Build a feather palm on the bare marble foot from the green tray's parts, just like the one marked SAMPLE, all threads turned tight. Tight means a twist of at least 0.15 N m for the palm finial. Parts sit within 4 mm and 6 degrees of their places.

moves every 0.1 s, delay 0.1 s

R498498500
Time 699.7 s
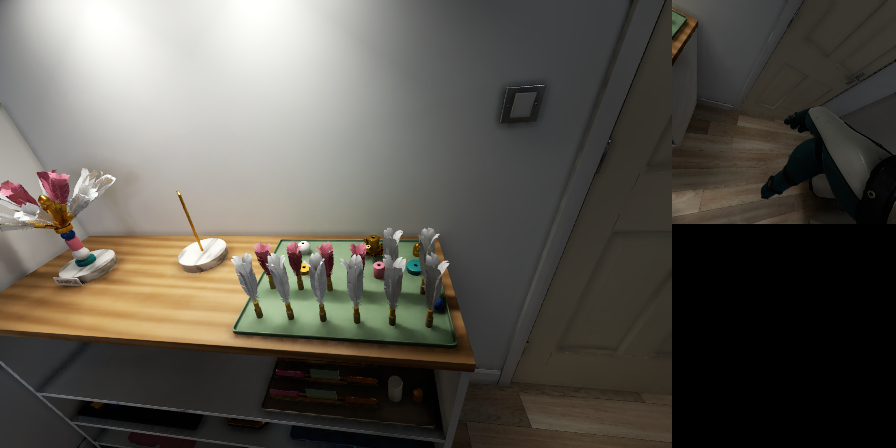C531 R624567273500600500554500584096t515488623i521606624m504606625r487607622l472604602e582489182 E533523

R498496500
R498492499e502497497
R498486499501500499500e503492495
R498479498e503486494
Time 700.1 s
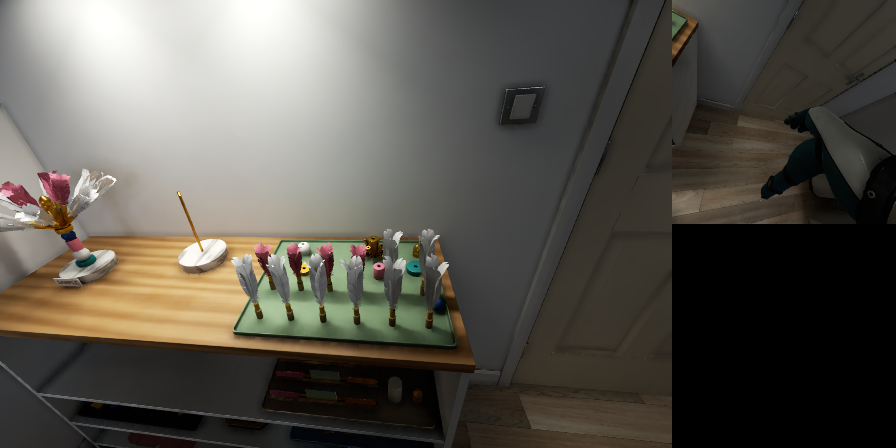C530 R624566274500600501554499584096t515488623i521606624m504606625r487607622l472604602e582489182 E533523

R497472496501500499500e499480492
R495462495502500498500e494475489
R494456494503500498500e490474487
R494458494503500498500e492475486
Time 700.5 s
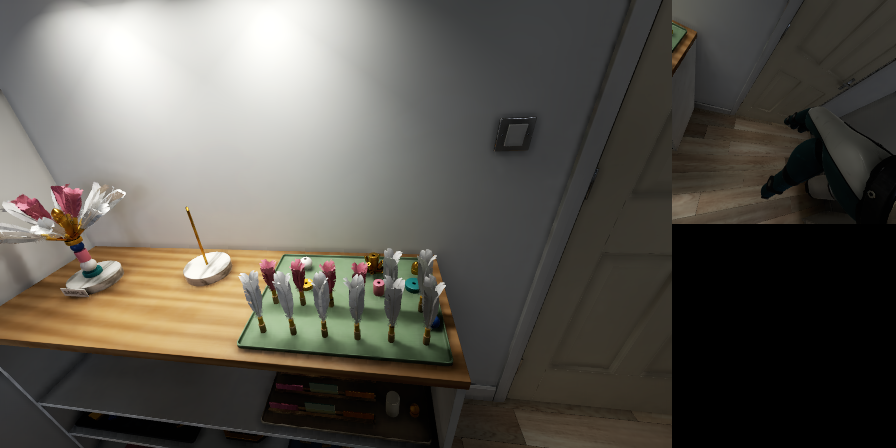C529 R626563276503600504554495584096t515488623i521606624m504606625r487607622l472604602e581489183 E533523

R495462495502500499500e495478487
R496466496502500499500e497478489
R497466497e498478490
R496467497501500499500e498478490
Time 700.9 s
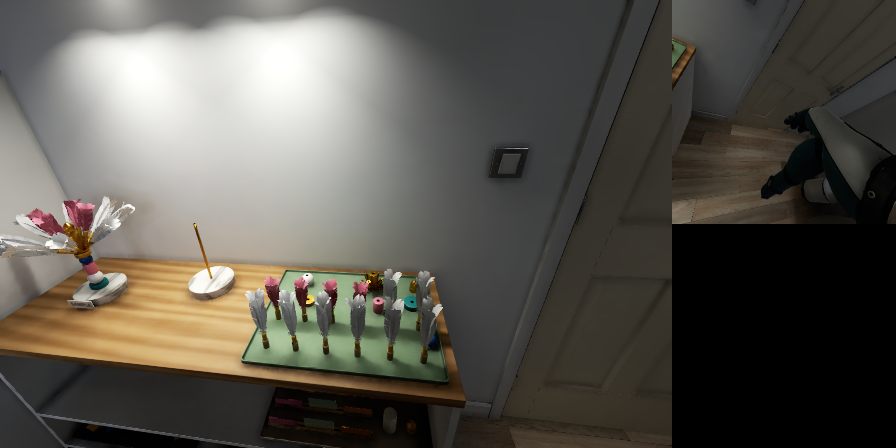C527 R627559278504600507554492584096t515488623i521606624m504606625r487607622l472604602e581489182 E533523

R496467497501500499500e498478490
R495466497501500499500e498478489
R496466497501500499500e498479490
R496467497501500499500e499479490
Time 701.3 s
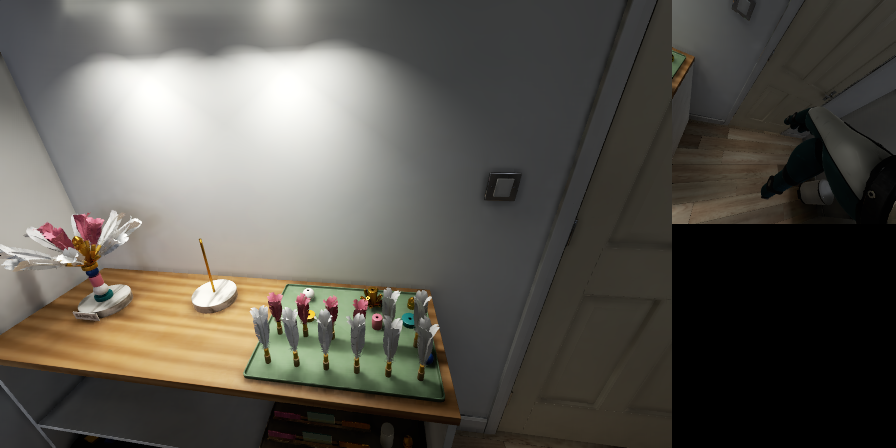C525 R628556279506599510554488583096t515488623i521606624m504606625r487607622l472604602e581491183 E533523

R497469498501500499500e500479492
R497471499e501480493
R497471499e501479493
R497470499501500499500e501479493
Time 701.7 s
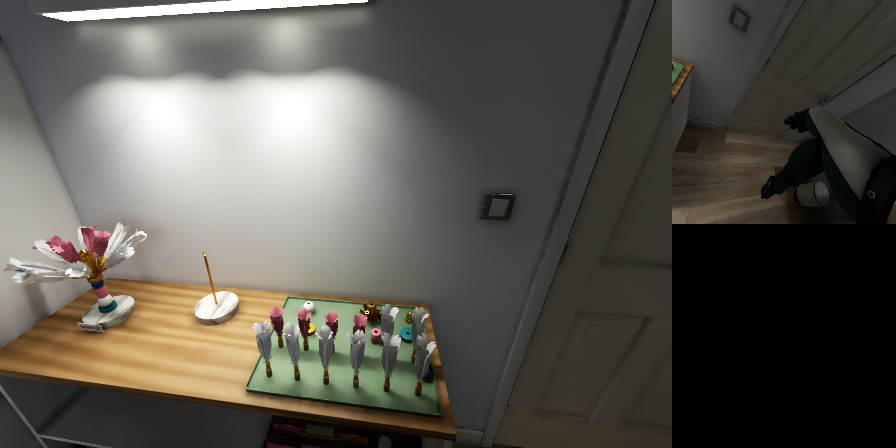C524 R629555280507599511554487583096t515488623i521606624m504606625r487607622l472604602e581491183 E533523

R497470499e501480493
R498471499e501479494
R498471500e502479495
R498474500500500500500e503479496
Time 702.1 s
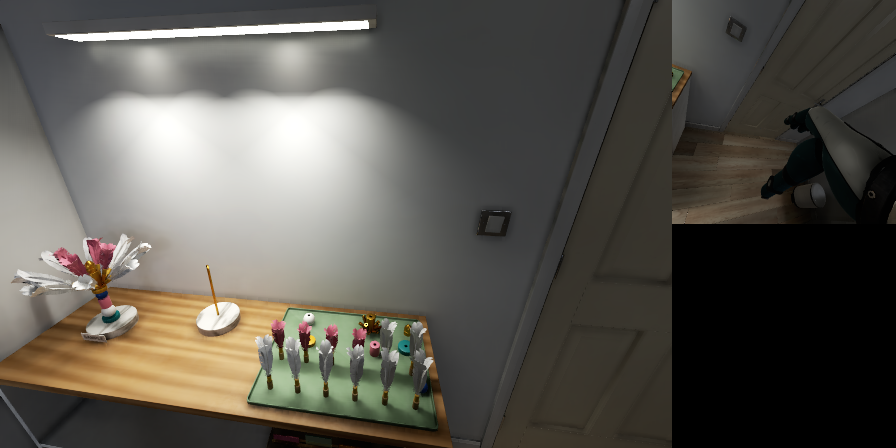C524 R629553281508599512554485583096t515488623i521606624m504606625r487607622l472604602e580490183 E533523

R498479501e507482495
R498485501e509488495
R499491501e507495496
hold
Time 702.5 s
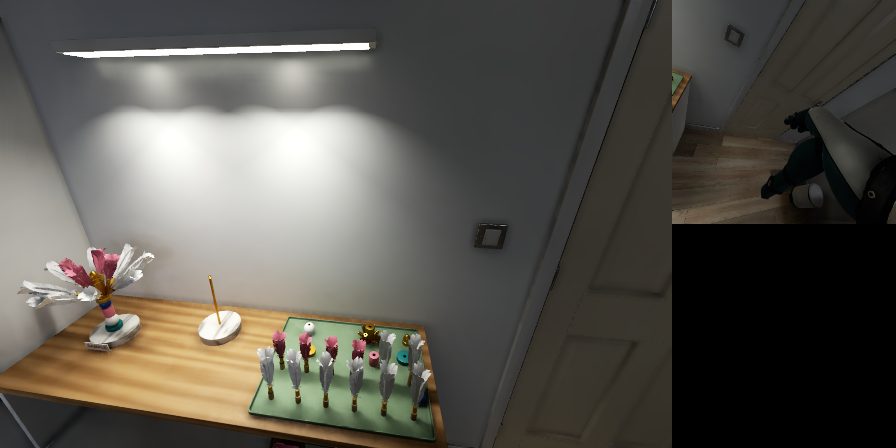C523 R629555281508599512554485583096t515488623i521606624m504606625r487607622l472604602e582491182 E533523

hold
hold
hold
hold
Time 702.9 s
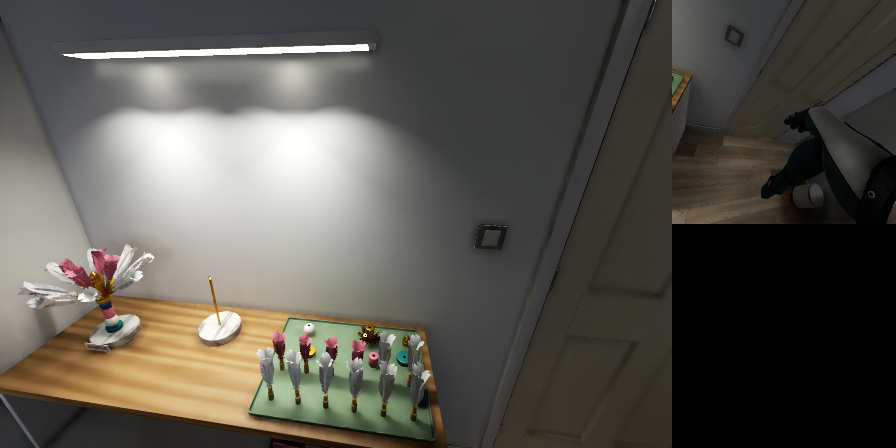C523 R629555281508599512554486583096t515488623i521606624m504606625r487607622l472604602e582491182 E533523

E497501
E481505
E455513
E422522
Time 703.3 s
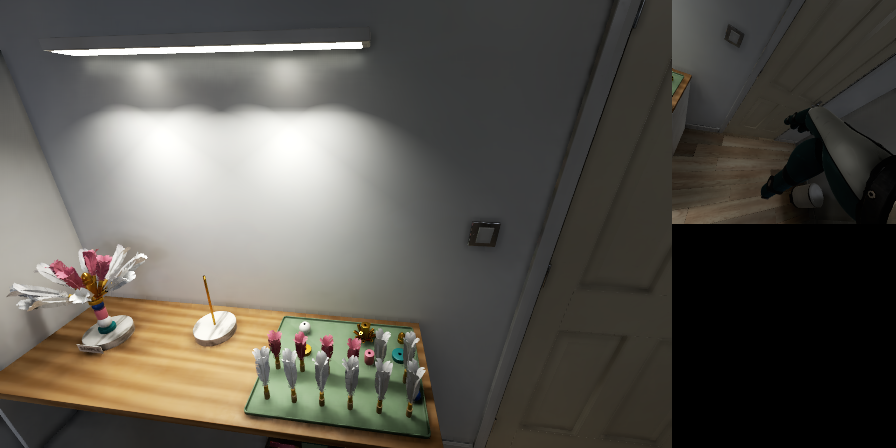C525 R623554294506599513545486588096t515488623i521606624m504606625r487607622l472604602e586491191 E527525

E391531
E366538
E349543
E343545
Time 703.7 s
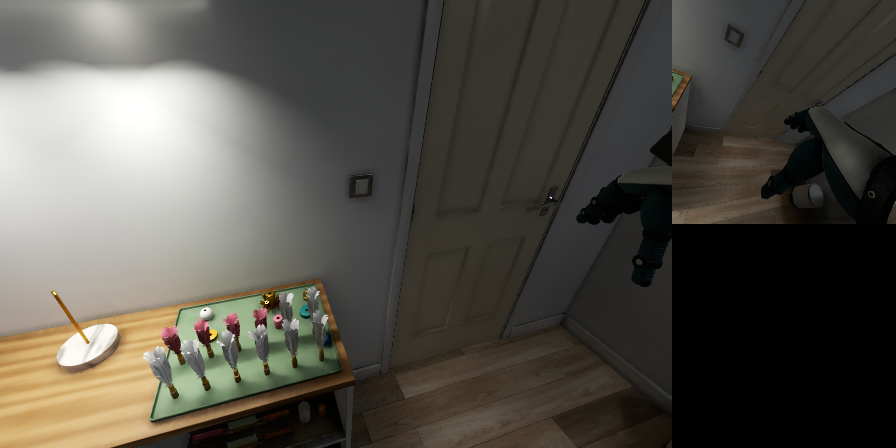C533 R579551341500599514500486599096t515488623i521606624m504606625r487607622l472604602e594487233 E500533

E347544
R498498500 E360540
E383534
E413525
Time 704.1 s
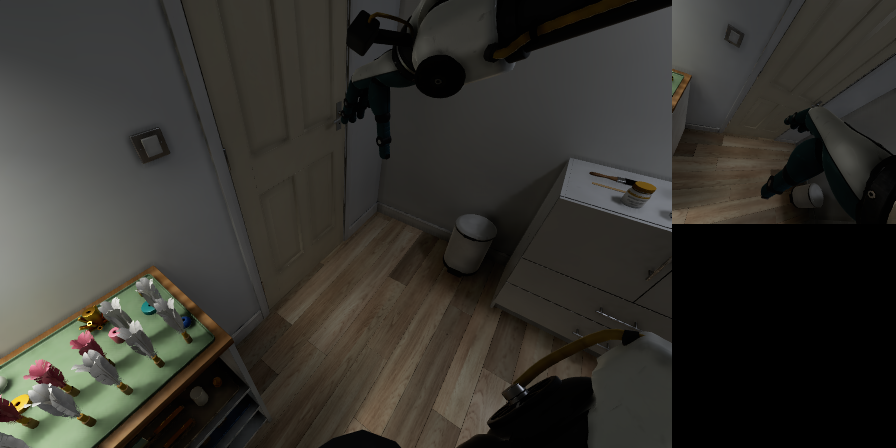C543 R500547365492599512443486581096t515488623i521606624m504606625r487607622l472604602e574483284 E465543

E448515
hold
hold
hold
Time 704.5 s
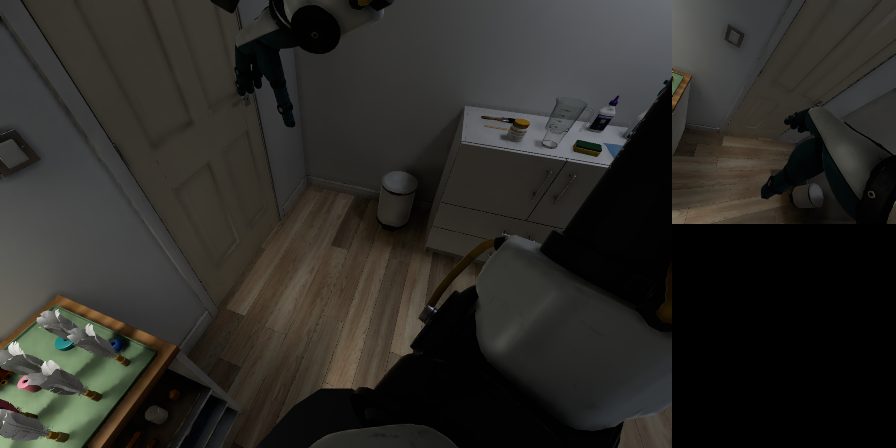C546 R476546362490599510429486569096t515488623i521606624m504606625r487607622l472604602e563482296 E454546

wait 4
Ri499500500m500493500r500499500
Ri497500500m500467494r500480501l501492504
Ri495500500m501444473r501448487l503463506
Ri495500500m502448456r502436457l507439486
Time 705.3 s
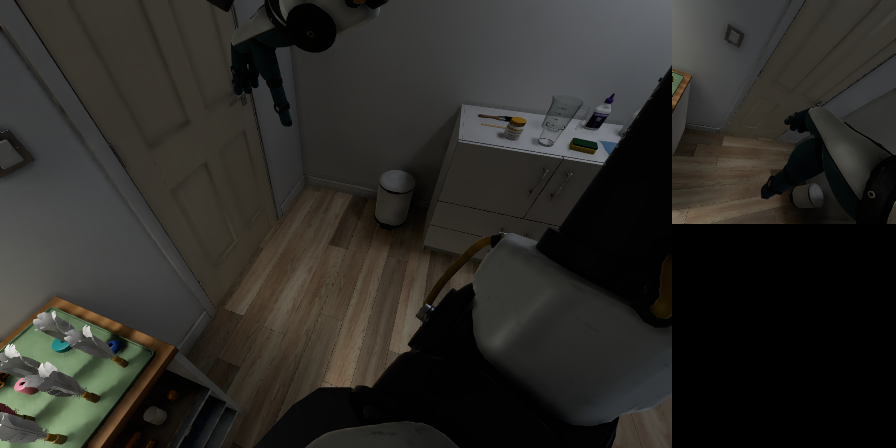C546 R476546362490599510429486569087t515488623i518605624m505574619r488584622l473593607e563482296 E454546

Rm501470459r502456447l507444457
Rm501491477r502484459l505471452
Rm501497493r501498485l501495470
Rm501499495r500500498l500501492
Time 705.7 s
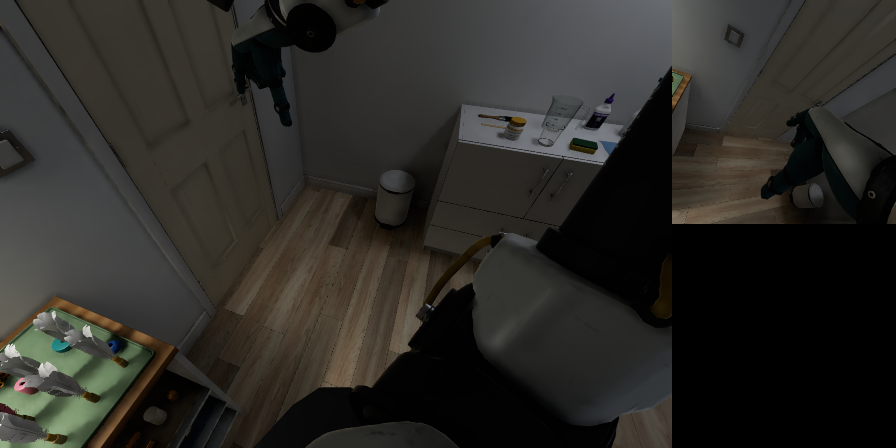C546 R476546362490599510429486569072t515488623i515605624m506544579r490540570l479538565e563482296 E454546

Rr500500498l500500498
Rr500500498
R499499500r500500498
R499500502500499500500r500500498l500501499
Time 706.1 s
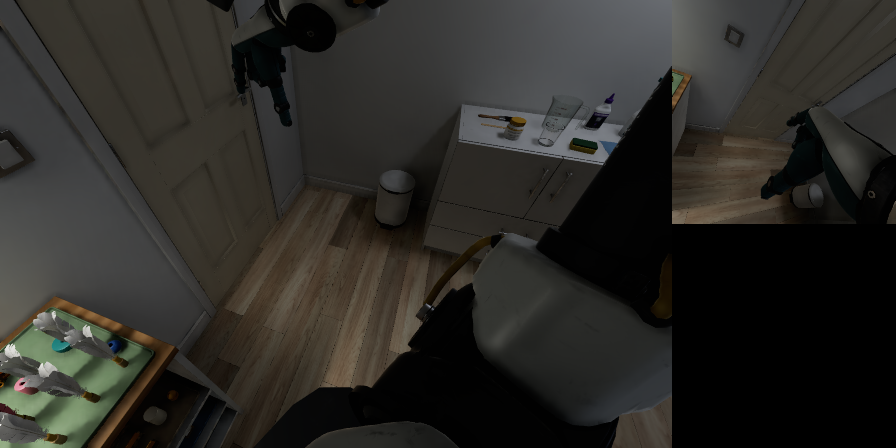C546 R476546362490599510429486569072t515488623i515605624m507543575r490540568l479538561e564482296 E454546

R500502504499498501500
R501504506498497501500
R502507509498496501500
R502510511498495502500
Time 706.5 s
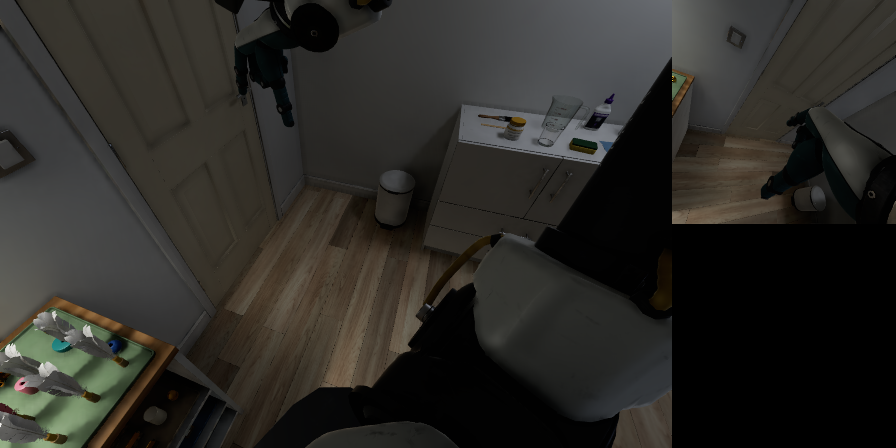C546 R476547364488599508427486567072t515488623i515605624m507543575r490540566l478539560e566486301 E454546

R503512512497494503500
R504515514496494503500
R505518515496493503500
R505522516496493504500
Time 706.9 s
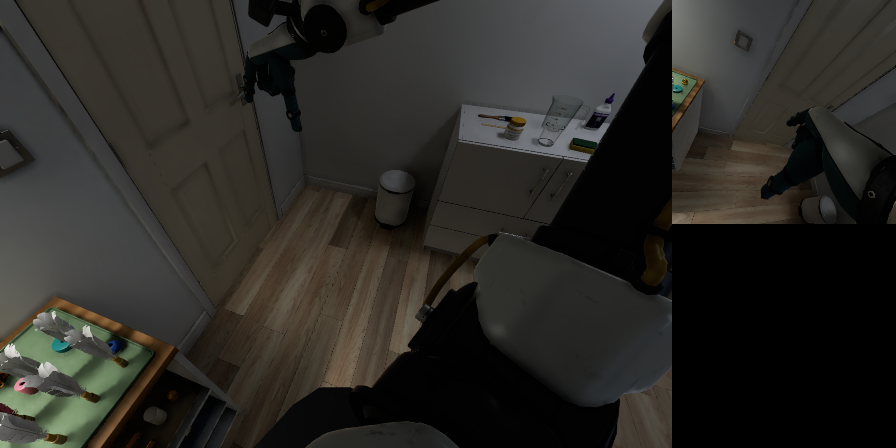C546 R478554370484599502422486561072t515488623i515605624m507543575r490540566l478539560e571496311 E454546

R506526516496493504500
R507530516496493505500
R508534515497492506500
R508537514497492507500
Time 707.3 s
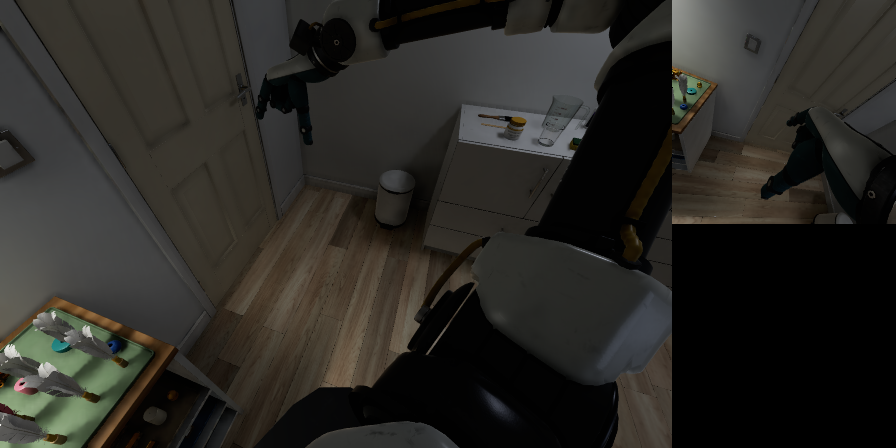C546 R481566377477597494417484553072t515488623i515605624m507543575r490540566l478539560e578512322 E454546

R509541513496493507500
R508543511497494507500
R507545507497494507500e510552513
R507546504497495508500e509552508
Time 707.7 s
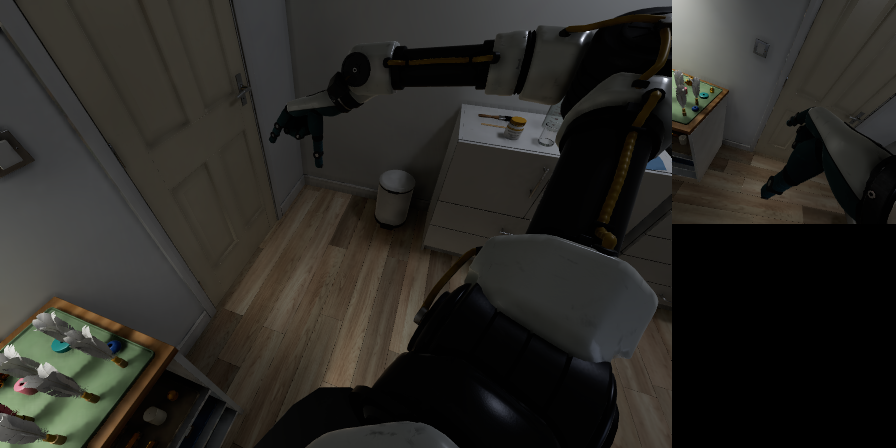C546 R484584382467593486414477546072t515488623i515605624m507543575r490540566l478539560e582533328 E454546

R507546502498495508500e508551505
R507547499498496508500e506552501
R506545497498497507500
R505542494499498507500
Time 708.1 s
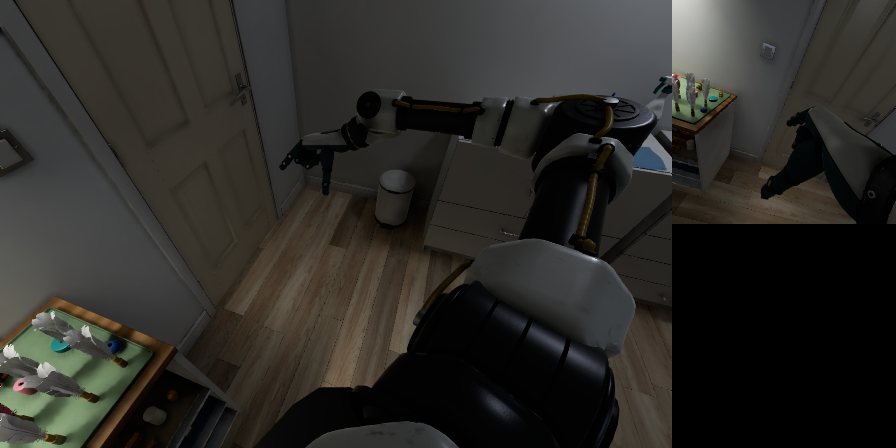C546 R487603382457588480415468541072t515488623i515605624m507543575r490540566l478539560e585553329 E454546

R504540493500498507500
R503536492499499506500
R502531491499499505500
R502526492500500504500
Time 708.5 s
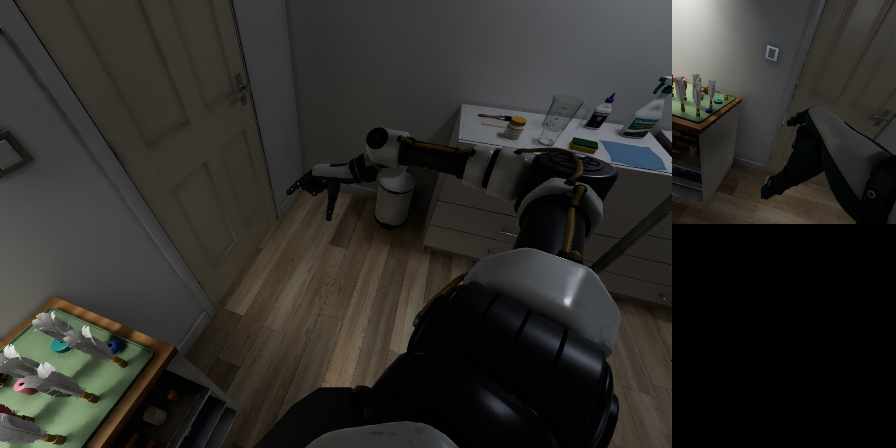C546 R489620380449583477417461540072t515488623i515605624m507543575r490540566l478539560e585568326 E454546

R501522493500500504500
R500516493500500503500
R500510495500500502500
R500505497
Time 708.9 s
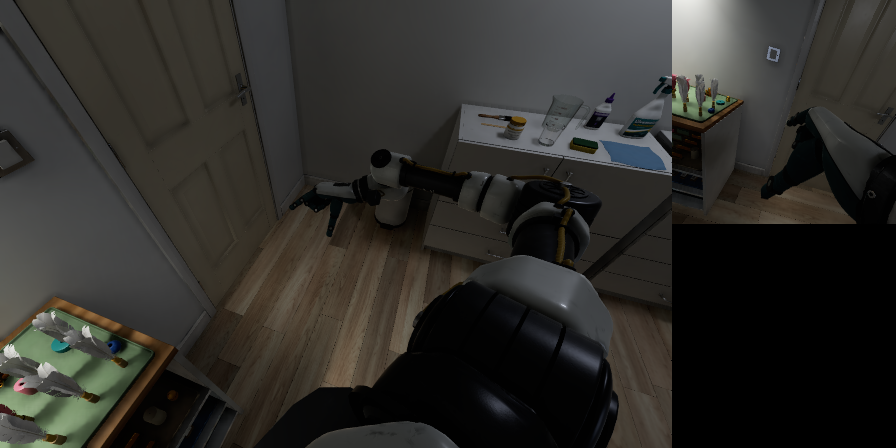C546 R489629377445580477419456540072t515488623i515605624m507543575r490540566l478539560e585575324 E454546

hold
hold
hold
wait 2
R499497499
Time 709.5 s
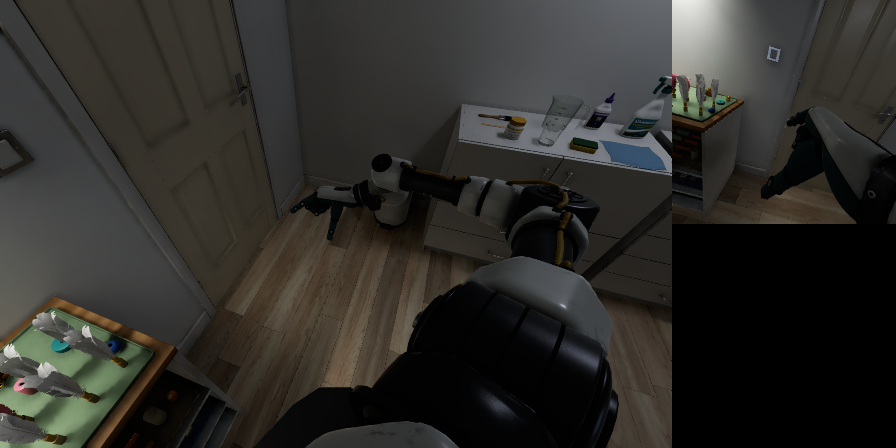C546 R489630377445580477420456540072t515488623i515605624m507543575r490540566l478539560e585576324 E454546

R499497498
hold
R499498499
hold
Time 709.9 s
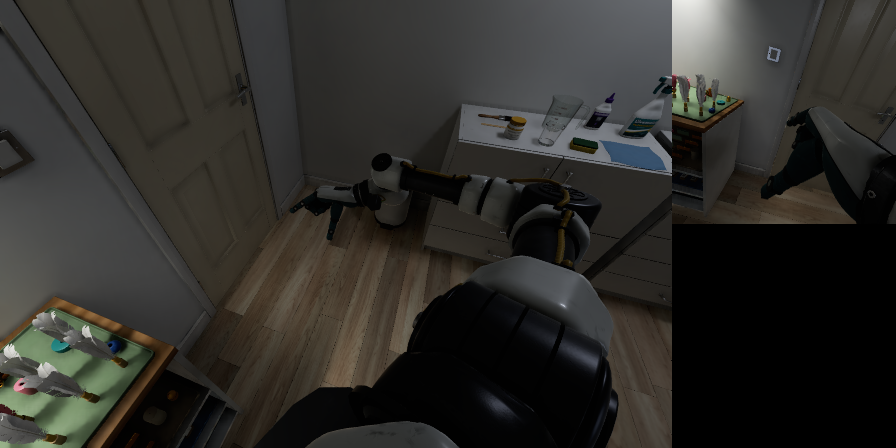C546 R489629377445580477420456540072t515488623i515605624m507543575r490540566l478539560e586575324 E454546

hold
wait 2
R496499500499501500500t500502501i500496501
R493499501498501500500t500512502i500483502
R488498501496503499500t500512501i500483501
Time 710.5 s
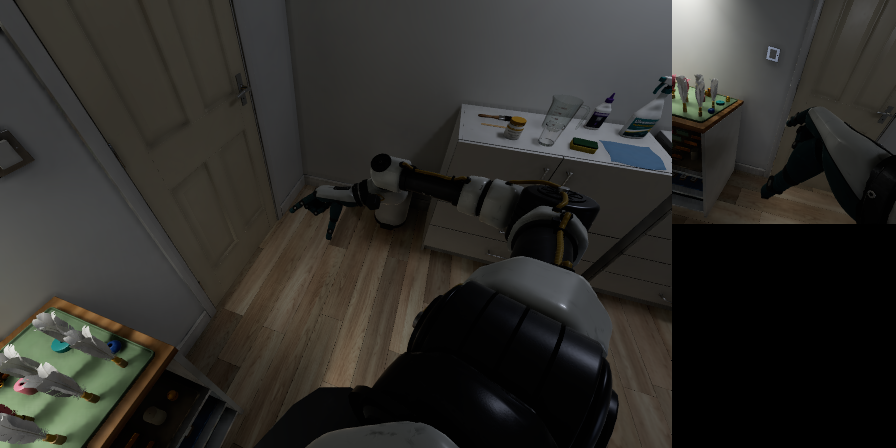C546 R488629377445580476420457541067t515490624i515600625m507543575r490540566l478539560e585578324 E454546

R484498503494504499500t500513501i500486501
R478498504492506498500i500489500
R474499506491507498500i500488500
R470498506490508497500t500502498i500489500
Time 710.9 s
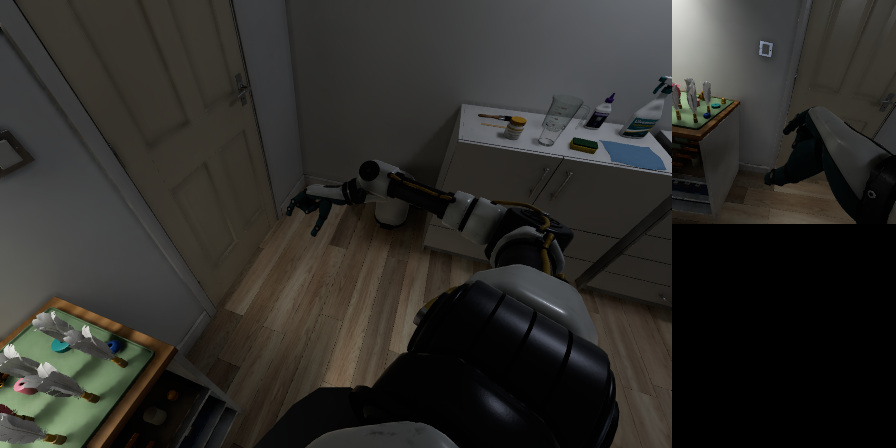C546 R480629379445578472422464551044t515504625i515581626m507543575r490540566l478539560e579591322 E454546

R468498506490509496500t500507499i500488500
R468497505490509496500t500510500i500495500
R471497504491509496500t500511500i500495500
R478498503494507497500t500511500
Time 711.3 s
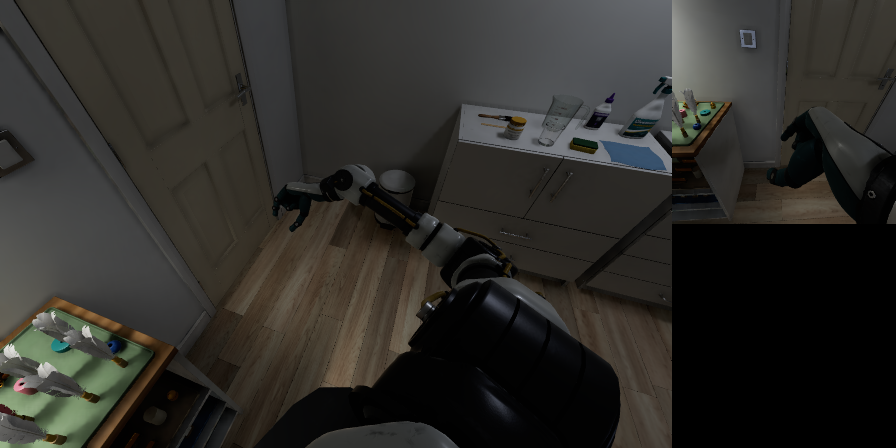C546 R467629381445577467428476565030t515512625i515572626m507543575r490540566l478539560e563606320 E454546

R485498502496505498500t500510500
R493498500t500502500i500494499m500500499
Rt501515497i502482495m500500497r500501498l501500498
Rt500504499i500496499m499500500r500500499l501500500
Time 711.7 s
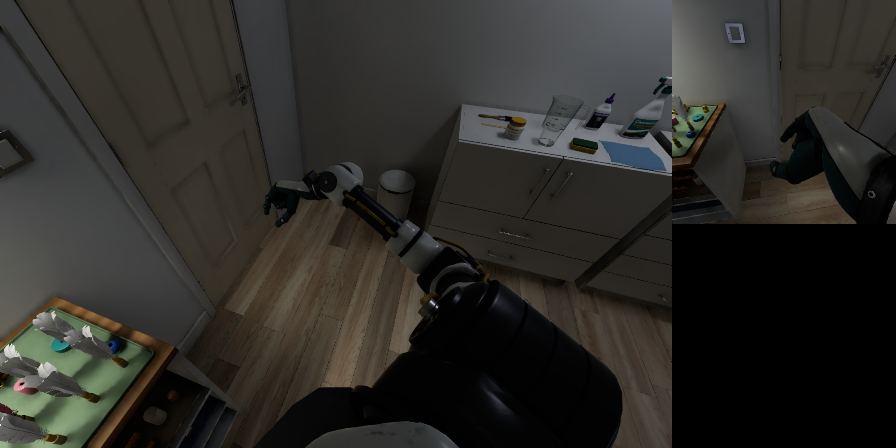C546 R464629382445576467431480569017t515521624i516564625m507543574r490540566l479539559e558609320 E454546

Rt501516497i502490497m500500498r500500498l500500498
Rt499497501i498511502m500500502r500500501l500500501
Ri499509502
hold
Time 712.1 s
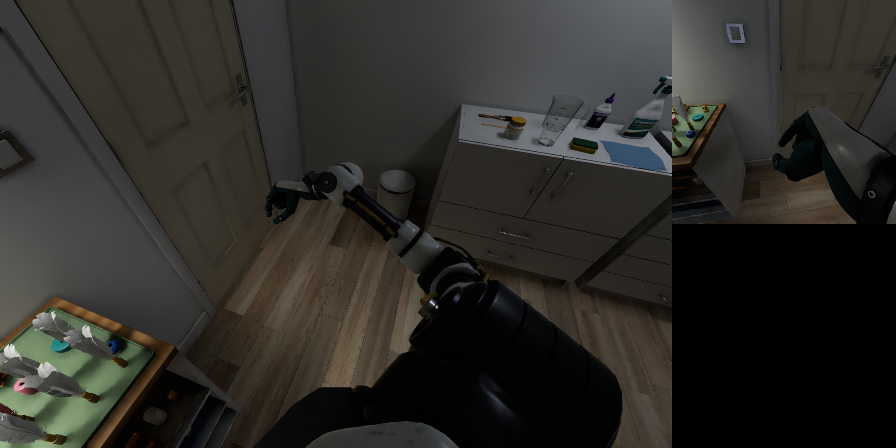C546 R464629382445576467431480569012t515528624i516565625m507543574r490540566l479539559e558609320 E454546

R500499499
hold
hold
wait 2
B501501502
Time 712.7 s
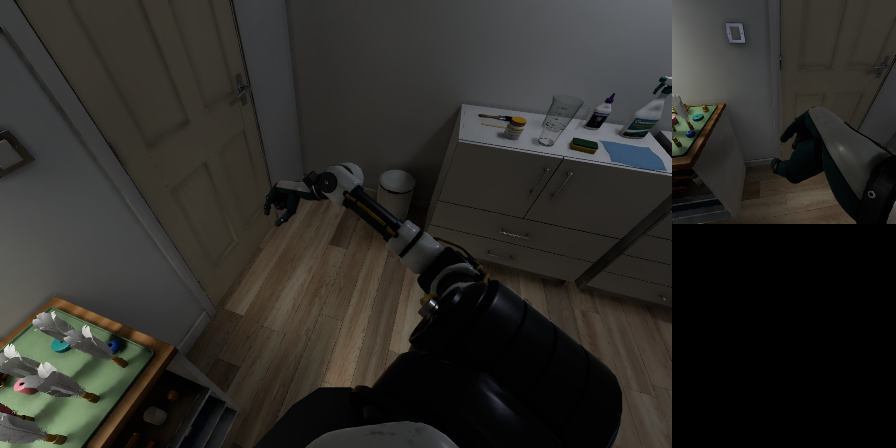C546 R464629382445576467430480569017t515524624i515569625m507543575r490540566l479539560e558609320 E454546

B503506509
B507513519
R497499498500500499500 B511520529
B515526538
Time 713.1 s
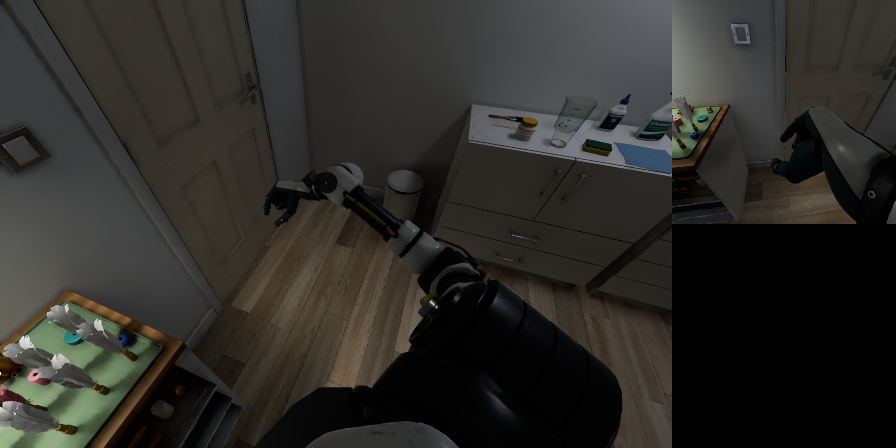C546 R463629381445577467430480569017t515524624i515569625m507543575r490540566l479539560e559610319 E454546

R495499499 B518532547
B520538555
B522543562
B524547569
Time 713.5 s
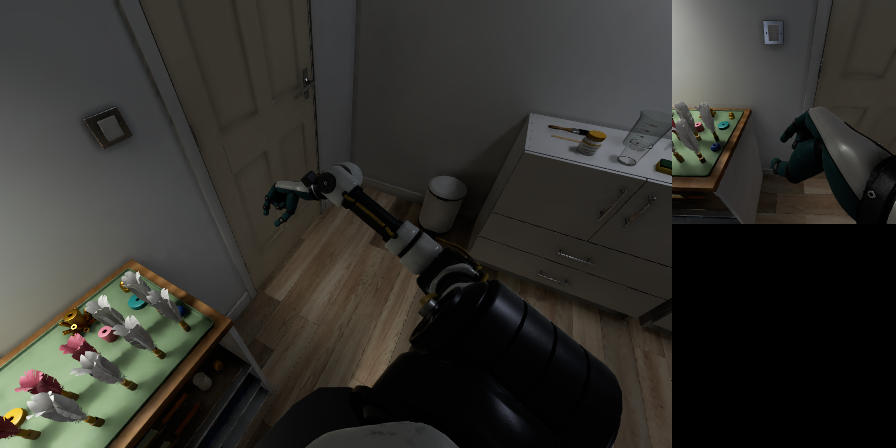C546 R463629381445577466430480569017t515524624i515569625m507543575r490540566l479539560e557610319 E454546

B526551575
B527554579
B528556581
B528557582
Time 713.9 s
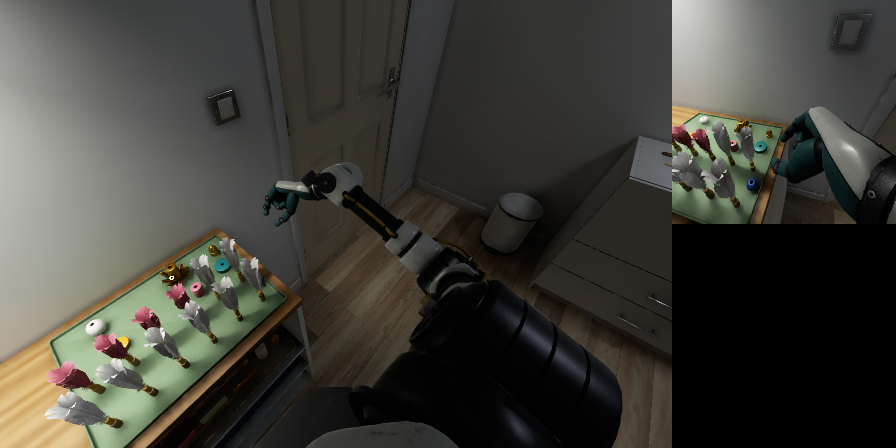C546 R463629381445577466430481569017t515524624i515569625m507543575r490540566l479539560e557610319 E454546

B528557583
B528557583
B528555579
B526552575
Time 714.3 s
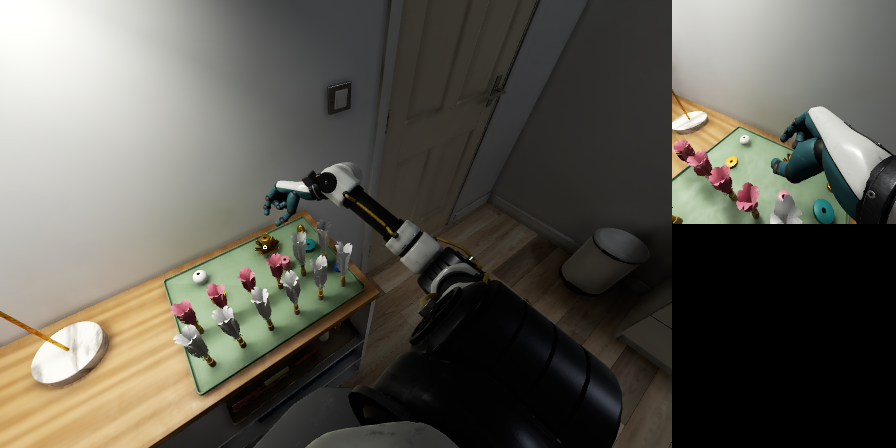C546 R464629381445577466430481569017t515524624i515569625m507543575r490540566l479539560e558609319 E454546

B524548571
B523545566
R502498498 B521540559
B519535551
